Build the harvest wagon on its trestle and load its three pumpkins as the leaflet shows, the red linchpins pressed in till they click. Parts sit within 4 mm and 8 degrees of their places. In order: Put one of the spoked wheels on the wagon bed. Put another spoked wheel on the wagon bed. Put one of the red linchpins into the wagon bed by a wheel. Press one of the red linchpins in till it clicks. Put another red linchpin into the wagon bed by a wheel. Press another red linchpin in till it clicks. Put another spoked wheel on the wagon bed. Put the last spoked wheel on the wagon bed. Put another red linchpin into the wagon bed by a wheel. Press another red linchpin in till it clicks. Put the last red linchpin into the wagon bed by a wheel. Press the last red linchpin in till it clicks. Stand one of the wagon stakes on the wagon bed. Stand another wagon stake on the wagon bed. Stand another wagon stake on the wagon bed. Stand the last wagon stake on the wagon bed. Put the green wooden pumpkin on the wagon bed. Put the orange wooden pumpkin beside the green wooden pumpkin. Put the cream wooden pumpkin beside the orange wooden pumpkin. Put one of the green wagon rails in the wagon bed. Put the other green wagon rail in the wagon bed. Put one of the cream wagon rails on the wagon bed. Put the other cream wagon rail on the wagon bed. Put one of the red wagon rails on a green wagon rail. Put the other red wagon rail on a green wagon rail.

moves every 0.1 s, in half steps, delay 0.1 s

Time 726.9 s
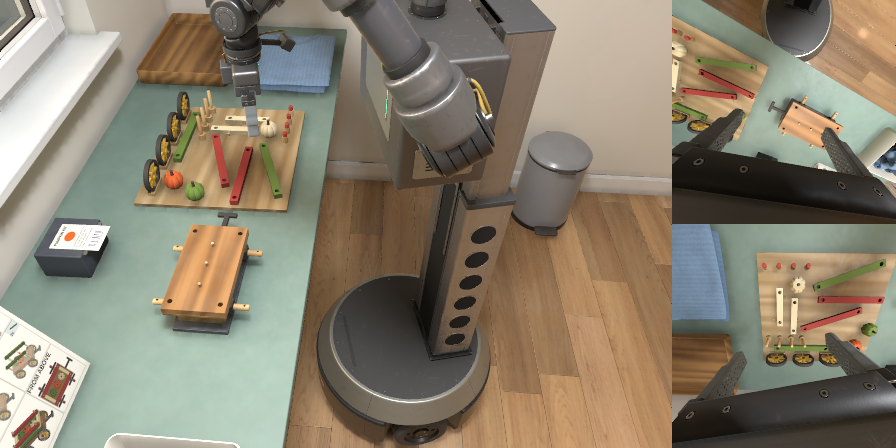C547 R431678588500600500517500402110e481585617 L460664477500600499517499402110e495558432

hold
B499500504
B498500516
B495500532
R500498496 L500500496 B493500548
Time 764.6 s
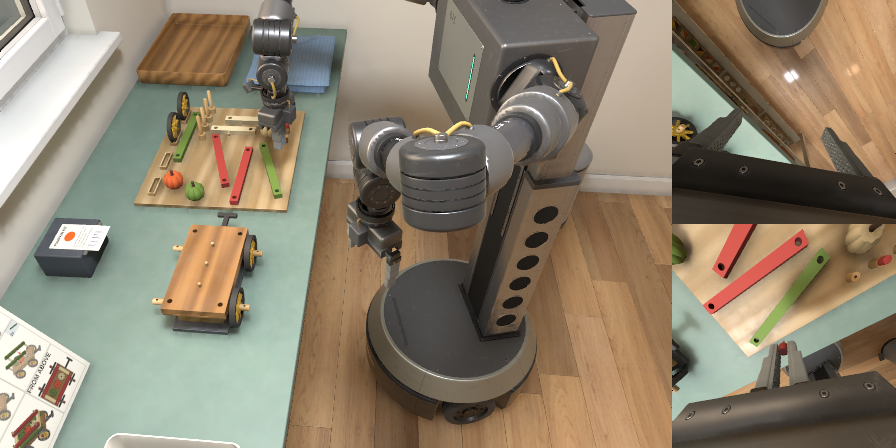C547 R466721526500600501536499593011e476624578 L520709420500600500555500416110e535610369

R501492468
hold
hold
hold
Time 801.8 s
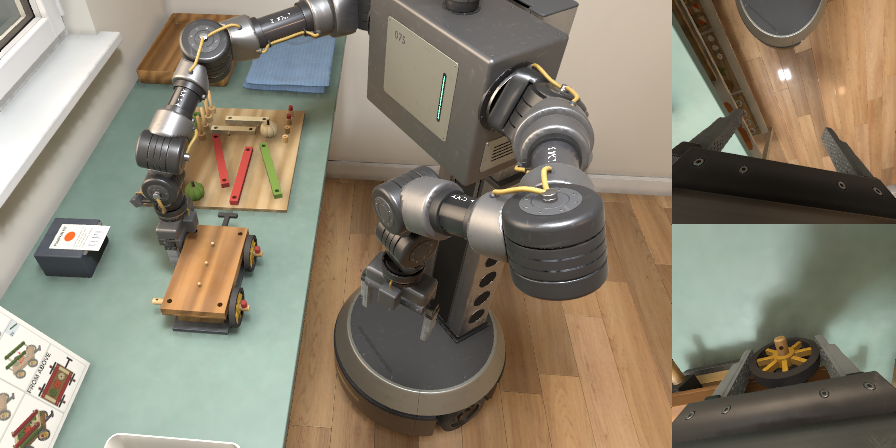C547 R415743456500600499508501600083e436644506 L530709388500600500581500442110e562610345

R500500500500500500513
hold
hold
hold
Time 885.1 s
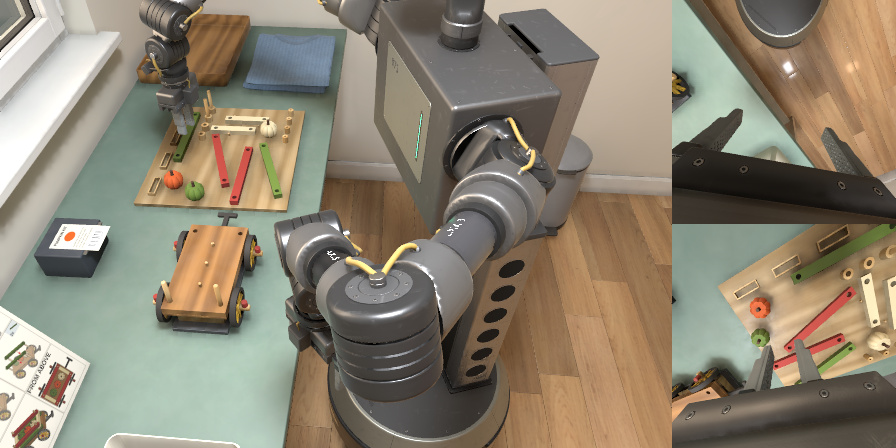C547 R409709532500600500531500595030e451615566 L496710367500600500562500421110e515611318

R491514630500516500500
R491516630502516500500
R493518632502516500500
R493520628500516500500
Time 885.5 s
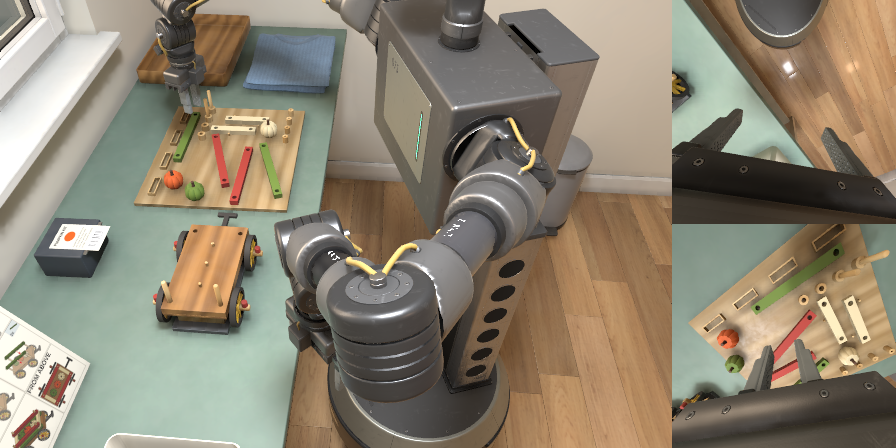C547 R407712558500600500542500591030e459619579 L496710367500600500562500421110e515611318

R493524628500516500500
R491526622502516502500e511540520
R491530612502514502500
R494536588502510500500
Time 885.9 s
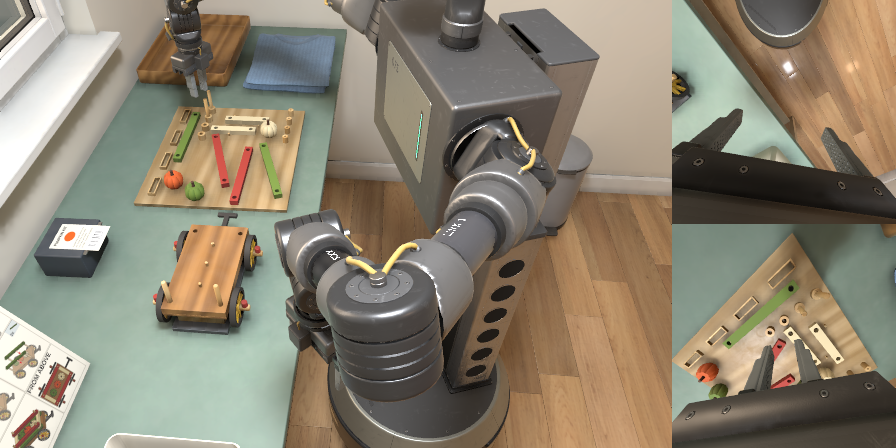C547 R406717584500600499552500586030e463625585 L496710367500600500562500421110e515611318

R497538552502506500500
R497534520e494530498
R500518504
L502500500
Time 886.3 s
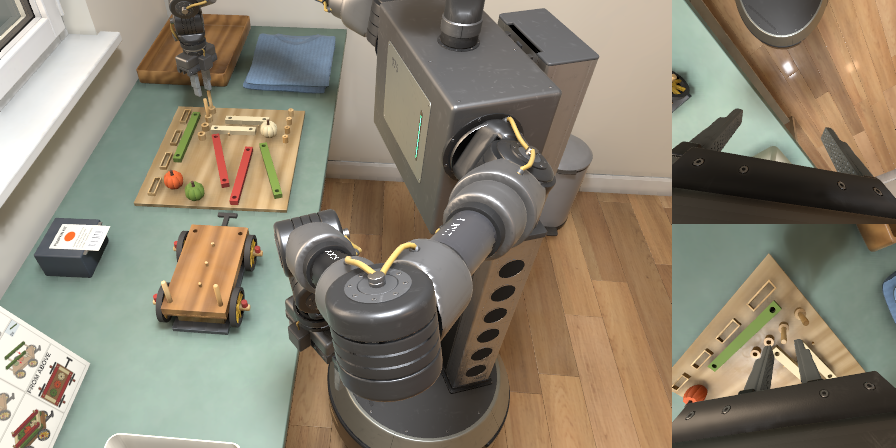C547 R405724594500600500555500584030e462632584 L496710367500600500562500421110e515611318

hold
hold
R500516498
R500530498
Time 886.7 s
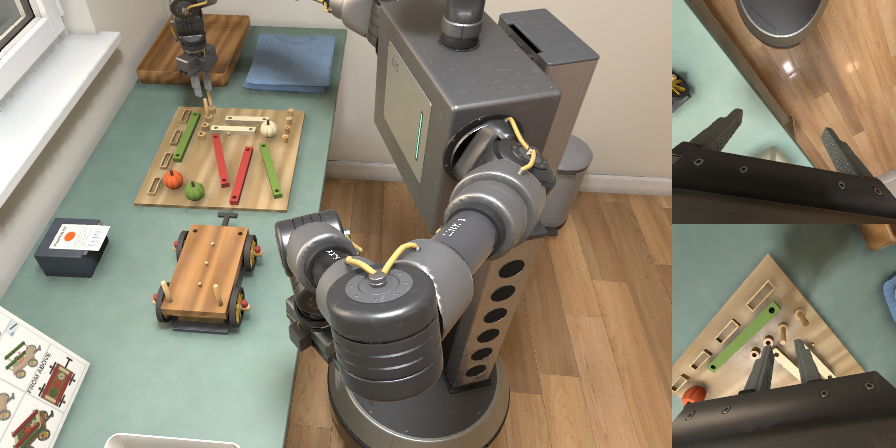C547 R405724594500600500555500584030e462632584 L496710367500600500562500421110e515611318

R500540498498500500500
R498540500
R500538500
R500530500
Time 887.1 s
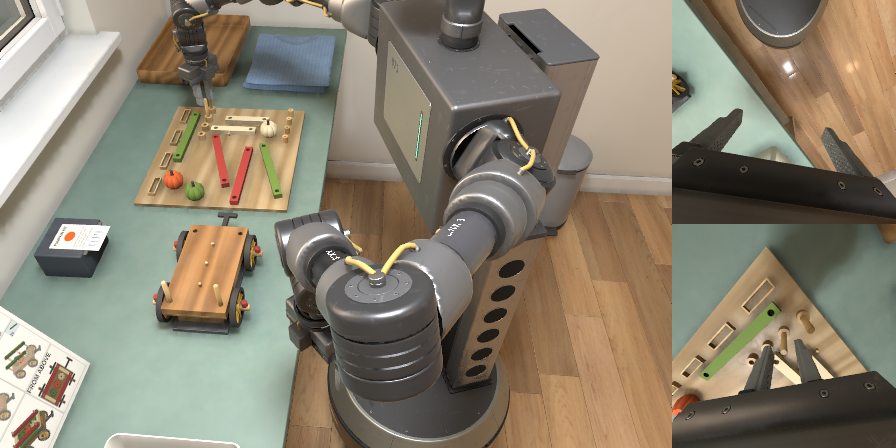C547 R405732594500600499555501583030e461637583 L496710367500600500562500421110e515611318

R500518498
hold
hold
R500498500500500500470
hold
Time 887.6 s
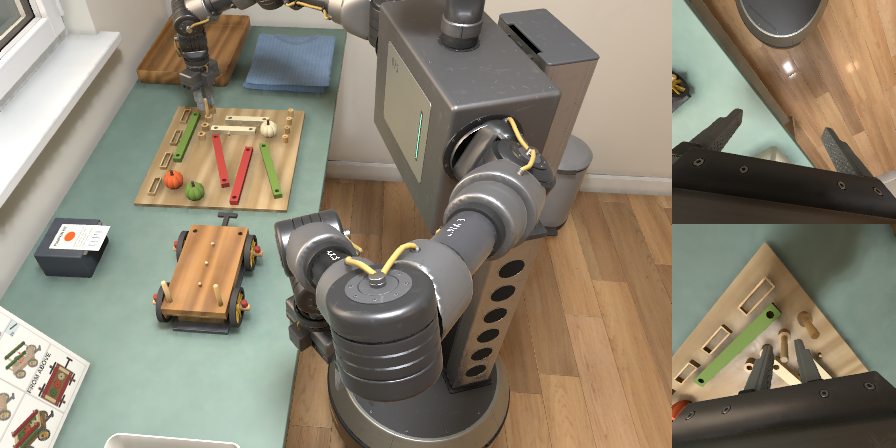C547 R405736593500600499555501584030e460639582 L496710367500600500562500421110e515611318

R500500500
hold
hold
hold
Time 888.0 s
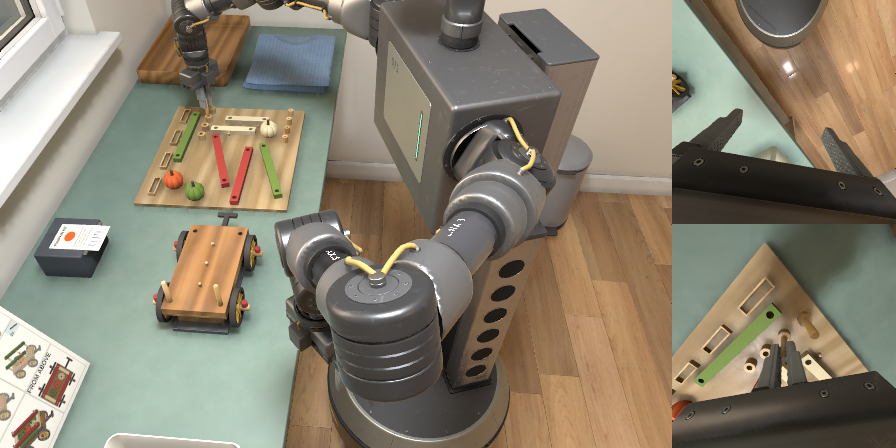C547 R405736593500600499555500584009e460639582 L496710367500600500562500421110e515611318

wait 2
R500476500
R502454496
R511446474500498500500
R519450444500494500500
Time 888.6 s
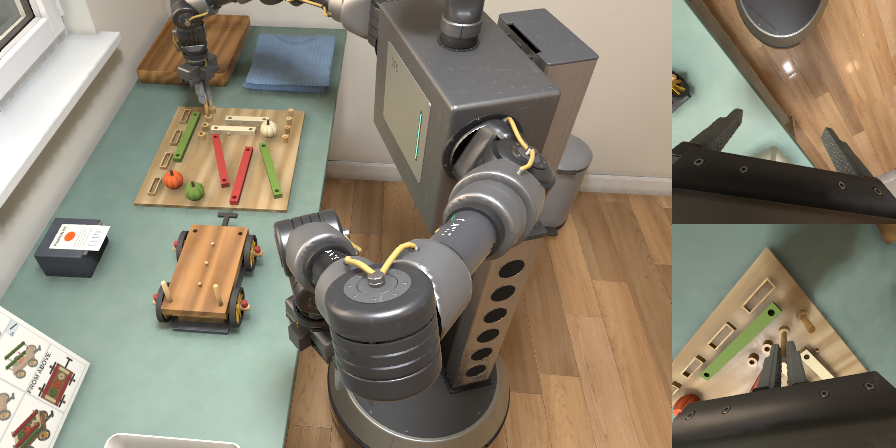C547 R405730593500600500555500584009e461637583 L496710367500600500562500421110e515611318

R528456415500490500500
R535462391500488500500
R539470379500488500500
R541474375500486498500e496482496
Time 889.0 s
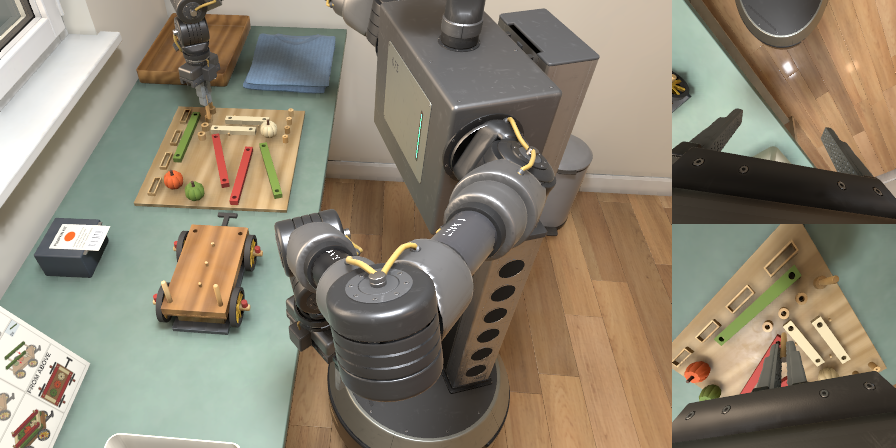C547 R411721574499600500549500587009e466631589 L496710367500600500562500421110e515611318

R541476373498486498500e483480480
R543476373498486498500e477480473
R543480373498486498500e469484463
R541480373500486498500e459472449
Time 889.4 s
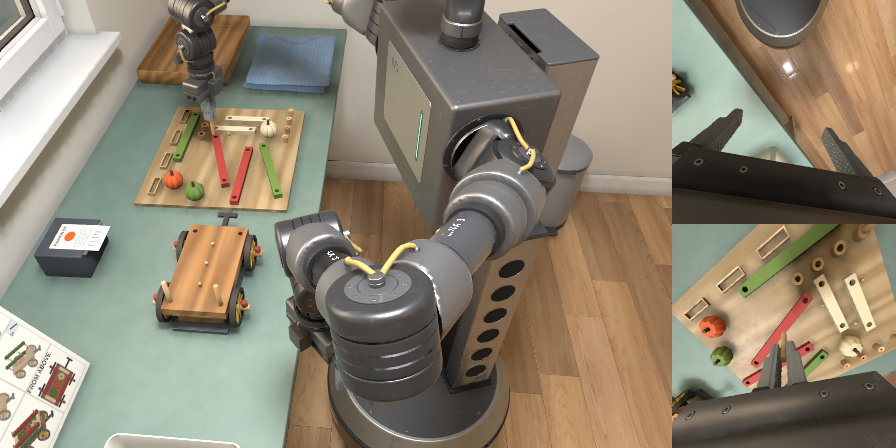C547 R419716549499600500540500592009e464627586 L496710367500600500562500421110e515611318

R541482373500486498500e455470441
R541482373500486498500e452474429
R543484371498486498500e452480423
R543484371498486500500
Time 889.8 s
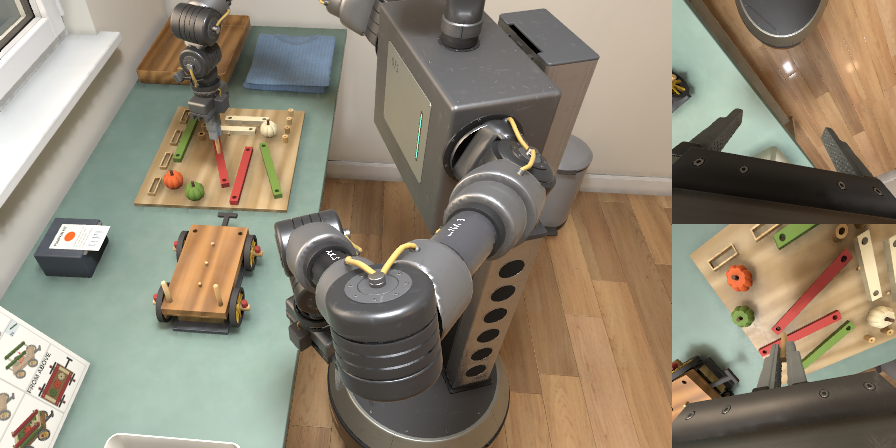C547 R428712523499600501531500595009e455622575 L496710367500600500562500421110e515611318

R543486373498488500500
R541486373500486498500e457472393
R541488375500486498500e463464379
R543488373500486500500e469472377
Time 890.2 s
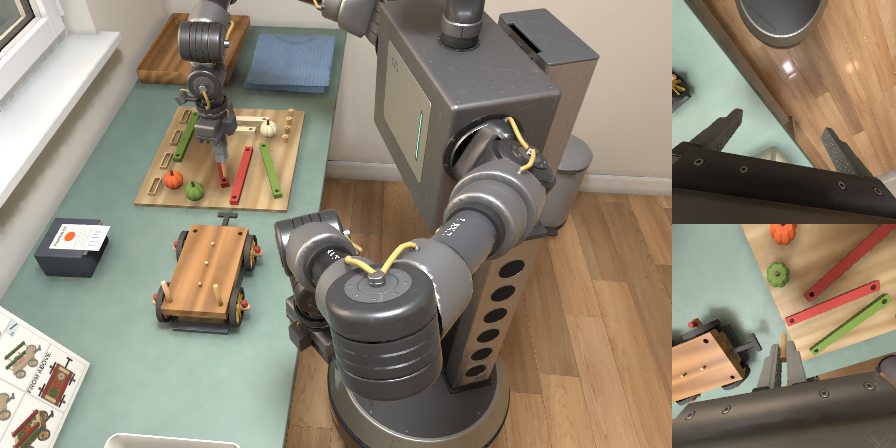C547 R436710497500600500522500598009e446618555 L496710367500600500562500421110e515611318

R543492373500486500500e477484375
R541496375500486500500
R537502385498488500500
R535510401498490500500
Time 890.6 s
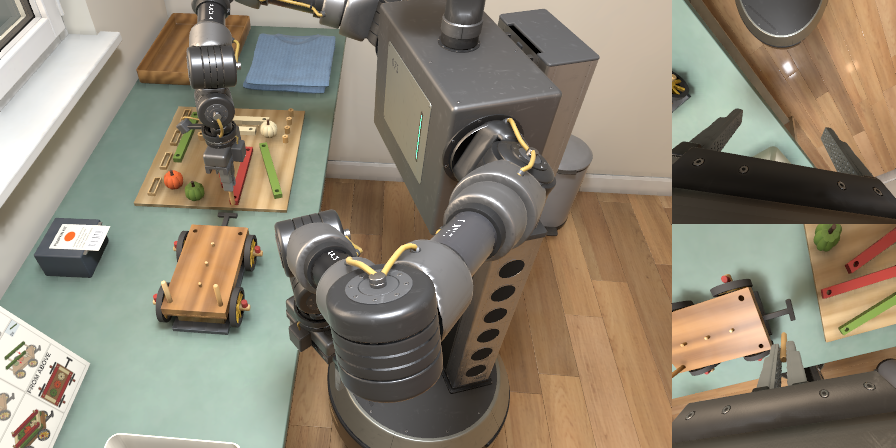C547 R444708471499600501512499599009e440613529 L496710367500600500562500421110e515611318

R524522433498492500500
R511530466
R502522490
R500510500
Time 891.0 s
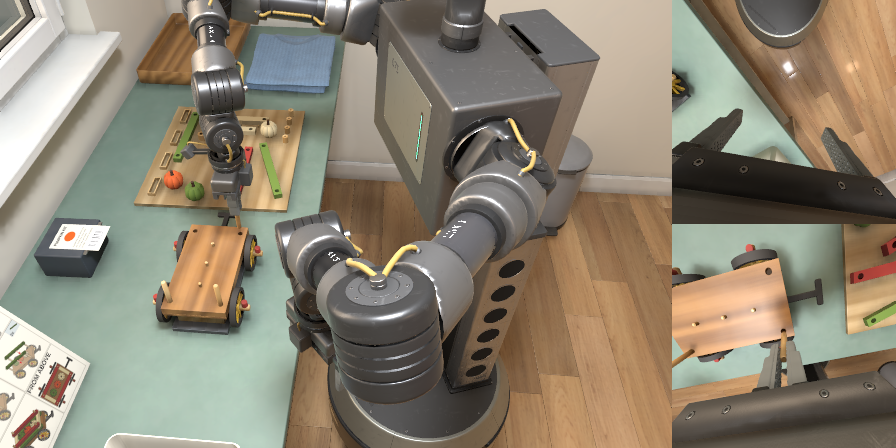C547 R448713459500600500508500600009e440617514 L496710367500600500562500421110e515611318

R500502502500500500500
hold
hold
R500508500
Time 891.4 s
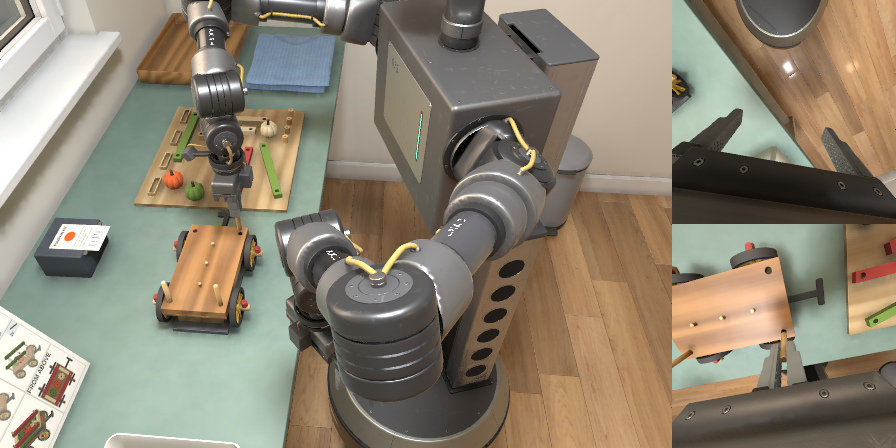C547 R448713459500600500508500600009e439618513 L496710367500600500562500421110e515611318

R500518502
R500524502500500498500
R500520500
R500512500
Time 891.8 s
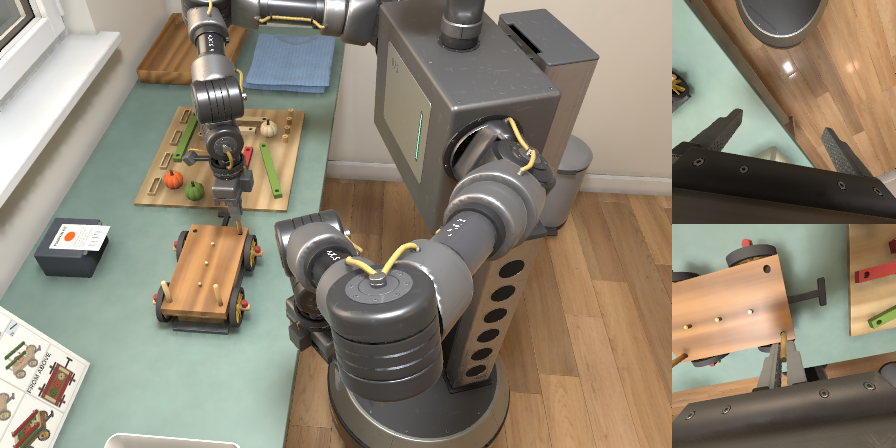C547 R448717459500600500508500600009e439620513 L496710367500600500562500421110e515611318

hold
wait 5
R500498502
hold
hold
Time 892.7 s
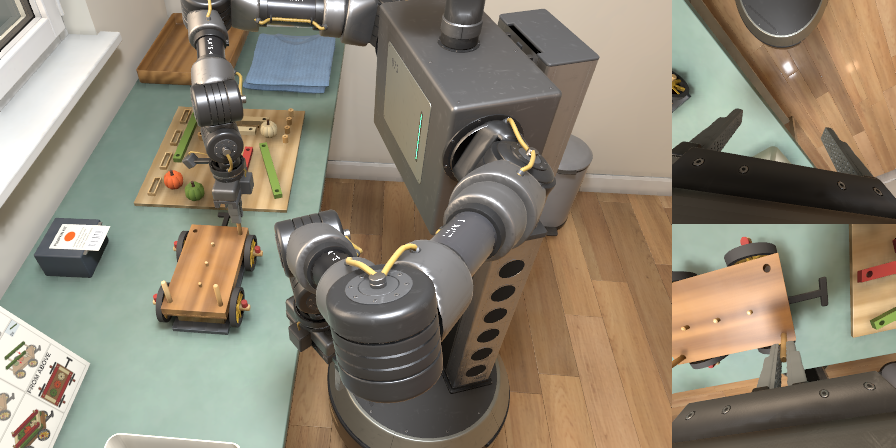C547 R448718459500600500508500600009e439622513 L496710367500600500562500421110e515611318

hold
R502510502
R502518502
R502516502
hold
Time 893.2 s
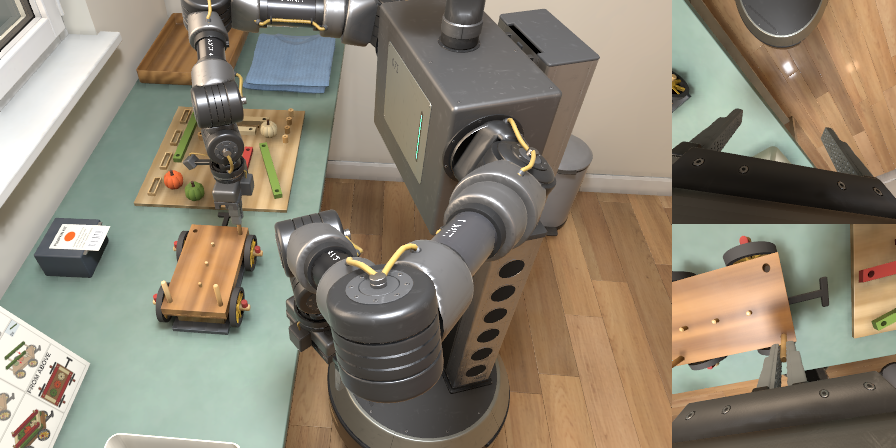C547 R448719459500600499508501600009e439623513 L496710367500600500562500421110e515611318

hold
hold
R502502502502500500517
hold
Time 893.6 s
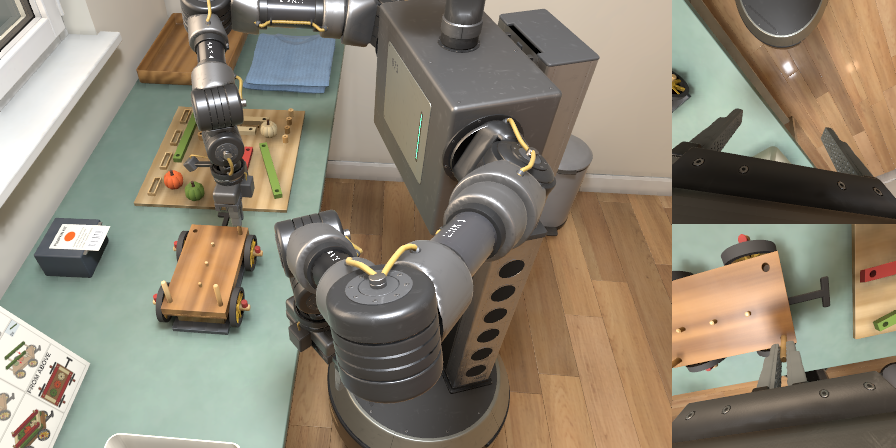C547 R448720459500600500508500600009e439624513 L496710367500600500562500421110e515611318

R500500502
hold
hold
hold
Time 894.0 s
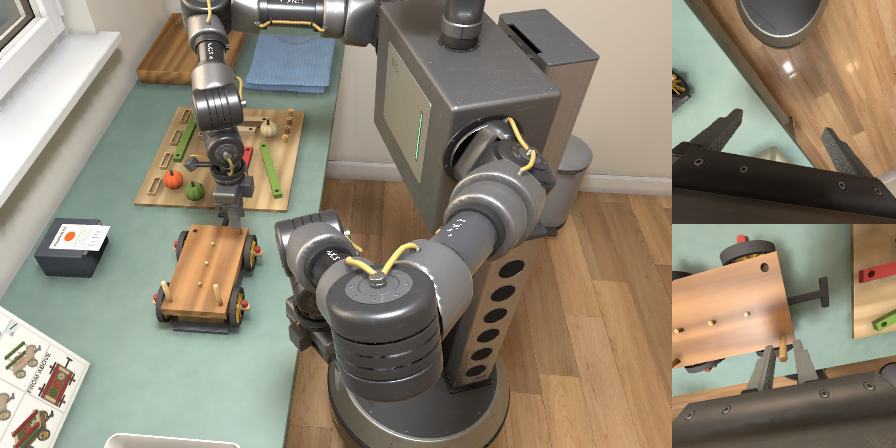C547 R448720459500600501508499600026e439624512 L496710367500600500562500421110e515611318

hold
hold
hold
hold
R500476500e502478504
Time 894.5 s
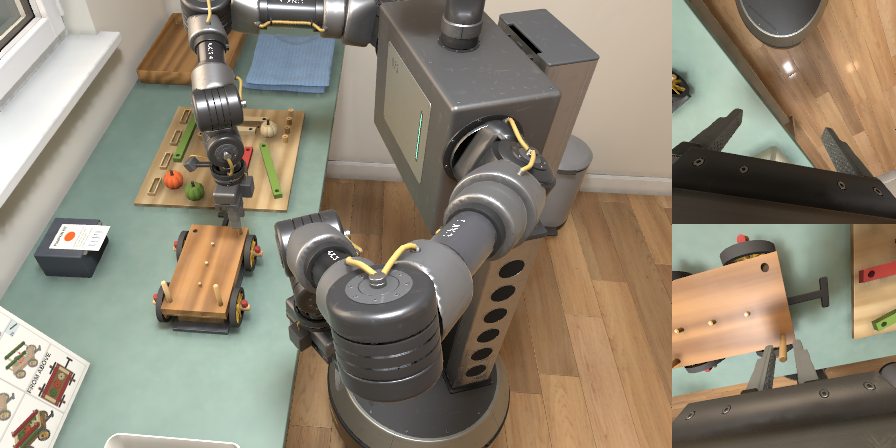C547 R448720459500600501508499600026e439623512 L496710367500600500562500421110e515611318

R500454502e504460510
R496446516500498500500e505454524
R491456536500496500500
R478466569500492500500
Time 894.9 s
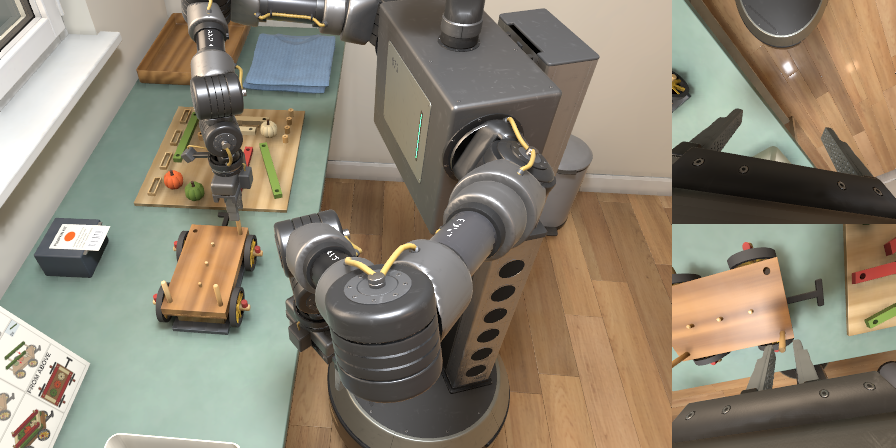C547 R448713460500600501507499600026e439617514 L496710367500600500562500421110e515611318

R469480601500488500504
R465490621500486500500
R463496629500486500500e521490629
R463500629500488498500
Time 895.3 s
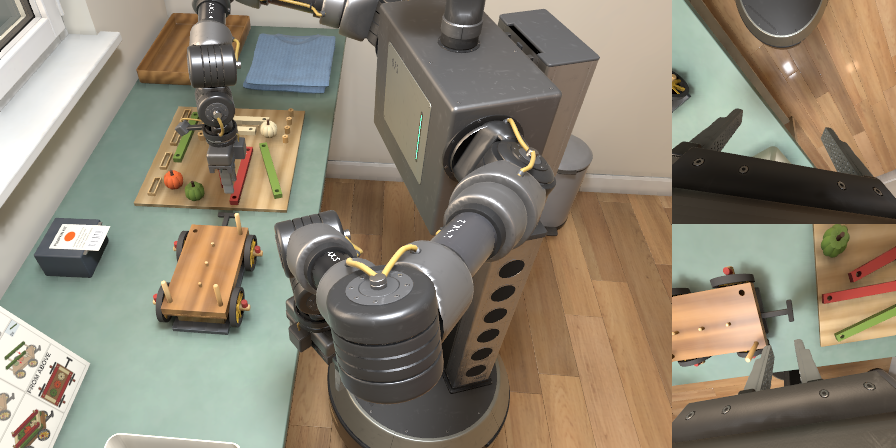C547 R443708479500600500500500600030e441614534 L496710367500600500562500421110e515611318

R463502627500488500500
R463502627500486500500
R461504629500486500500
R461506629500486500500e550508595
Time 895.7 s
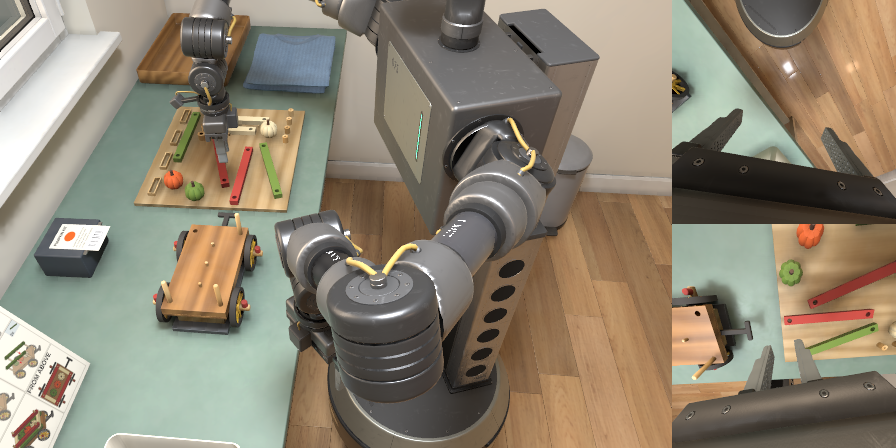C547 R435708505500600500490500600030e448614559 L496710367500600500562500421110e515611318

R463506629502486500500e550508585
R463506627502486500500e550510577
R461508627500486502500e550512569
R461510627500486502500
